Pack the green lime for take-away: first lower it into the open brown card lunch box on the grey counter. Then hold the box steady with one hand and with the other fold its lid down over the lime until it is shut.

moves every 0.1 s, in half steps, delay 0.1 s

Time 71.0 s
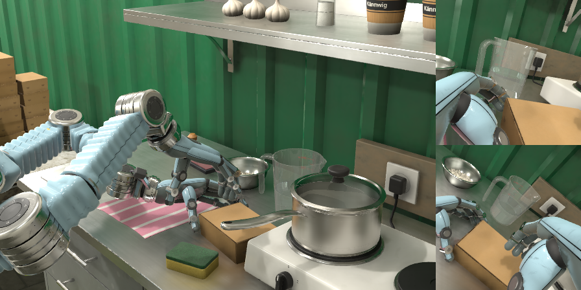C520 R487616506485598492581517556108t516523626i525655627m507655627r489656622l472656603e428596430 L497651539549557434416511447108t516479626i525338624m506339624r489341620l472343602e395618605

R493438496 L475484534t500508495
R494468499 L467474542r500498499
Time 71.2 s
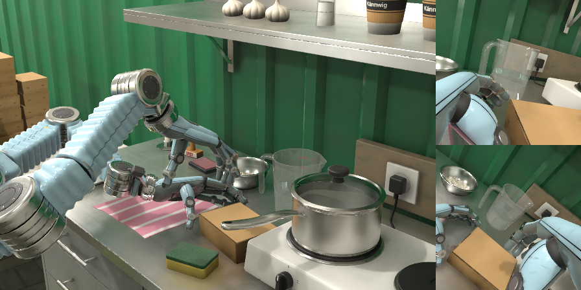C520 R487610505485598492581517556108t516523626i525655627m507655627r489656622l472656603e427593431 L496650541549557434416511447108t516487622i525335622m506336622r489336617l472337596e394616605

L465464544
L465446544
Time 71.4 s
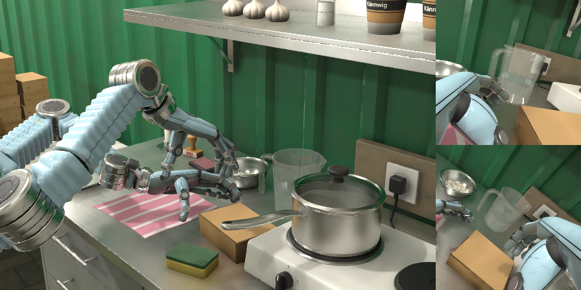C520 R486608505485598491581517556108t516523626i525655627m507655627r489656622l472656603e426591432 L491645547549557434416511447108t516487621i525335622m506335622r489335617l472337596e384608607

L465432542
L469436535
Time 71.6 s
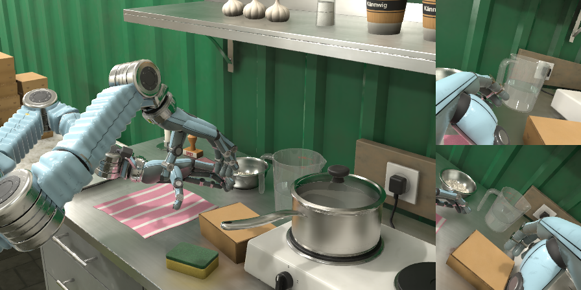C520 R486608505485598491581517556108t516523626i525655627m507655627r489656622l472656603e426591432 L487638552549557434416511447108t516487621i525335622m506335622r489335617l472337596e376601607

L477452524
L489474512
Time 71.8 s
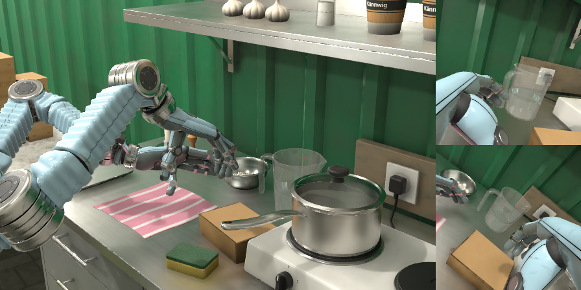C520 R486608505485598491581517556108t516523626i525655627m507655627r489656622l472656603e426591432 L485634554549557434416511447108t516487621i525335622m506335622r489335617l472337595e372598607

hold
hold
